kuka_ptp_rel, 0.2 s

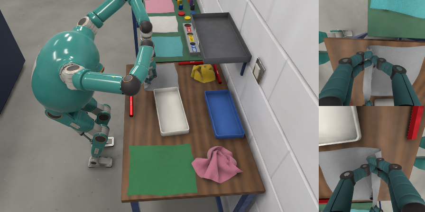R joints 120 60 -75 112 102 -90 -101, 453 -95 57, 0 0 -100, -100 -1 0, 0, tips 0 0 141, 12 -1 144, -12 1 144. L joints 144 62 -106 114 -67 71 73, 452 105 55, 0 0 -100, 100 0 0, 0, tips 0 7 144, 12 -6 145, -12 -7 145. Torso joints 368. Base. Camera 460 -1210 1045, 3 68 -74, 100 -6 -1

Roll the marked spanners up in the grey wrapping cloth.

R: PTP_REL {A1 -0.20, A2 -0.20, A3 -0.08, A4 -0.86, A5 -0.25, A6 -0.02, A7 -0.72}
L: PTP_REL {A1 -0.31, A2 -0.28, A3 0.00, A4 -0.71, A5 -0.06, A6 0.02, A7 -0.43}
